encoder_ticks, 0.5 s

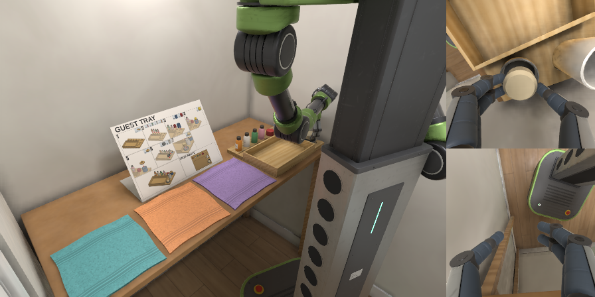R joints 9 -51 133 -38 -65 -108, 168 -298 -13, 0 0 -100, -34 94 0, 55, tips 0 -37 146, 12 36 147, -12 36 147. L joints -60 32 69 -32 -76 -126, 442 -284 63, 0 0 -100, 99 -13 0, 46, tips 0 32 145, 12 -33 147, -12 -30 146. Torso joints 638. Base. Camera -519 574 677, 81 -32 -50, -38 -93 -2
2148,1462,3565,1614,1303,824,55,0,-37,146,12,36,147,-12,36,147,1371,2410,2831,1686,1189,609,46,0,32,145,12,-33,147,-12,-30,146,638,0,0,2048

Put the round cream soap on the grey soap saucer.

2148,1462,3565,1614,1303,823,55,0,-37,146,12,36,146,-12,36,146,1371,2406,2837,1687,1187,608,32,0,22,143,12,-24,145,-12,-24,145,638,0,0,2048
